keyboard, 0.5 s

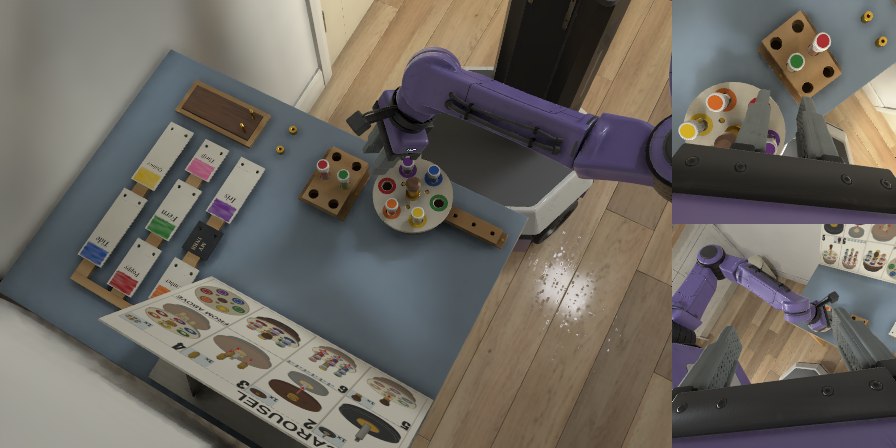R -30 554 669, 31 61 -72, -95 27 -18, 94. L -23 1021 492, -39 91 -10, -23 1 97, 30. Camera 1137, -8 93 35, 100 9 0

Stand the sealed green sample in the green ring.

L> a38 f15 s3 e4
